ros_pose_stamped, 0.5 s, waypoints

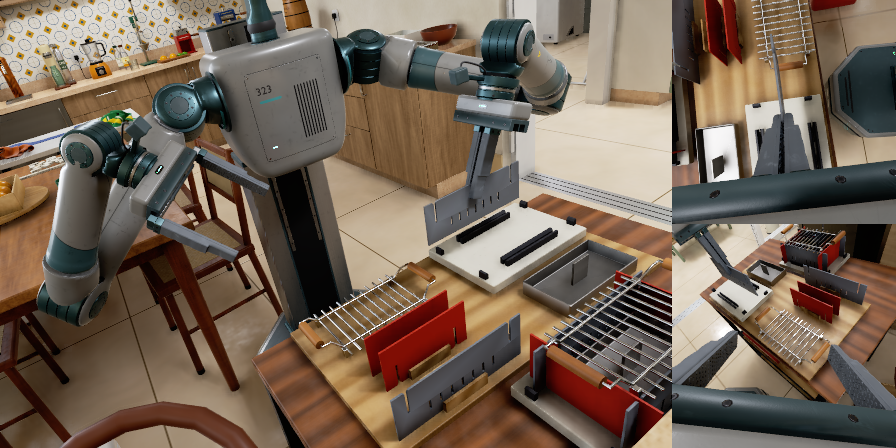R 451 -237 1011, 40 66 -63, 62 -70 -34, 128. L 539 161 933, 3 -38 -93, -100 -7 -1, 3. Camera 1137 -343 1332, -82 31 -48, 45 87 -20
right_pose: {position: {x: 0.4511, y: -0.2365, z: 1.0107}, orientation: {x: -0.866, y: -0.254, z: -0.318, w: 0.291}}
right_gripper: {position: 0.1280}
left_pose: {position: {x: 0.5385, y: 0.1612, z: 0.9333}, orientation: {x: 0.718, y: -0.669, z: 0.144, w: 0.129}}
left_gripper: {position: 0.0027}

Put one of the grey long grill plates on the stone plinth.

right_pose: {position: {x: 0.4509, y: -0.2362, z: 1.0108}, orientation: {x: -0.866, y: -0.254, z: -0.318, w: 0.290}}
left_pose: {position: {x: 0.4826, y: 0.2300, z: 0.8865}, orientation: {x: 0.717, y: -0.670, z: 0.141, w: 0.130}}
left_gripper: {position: 0.0000}
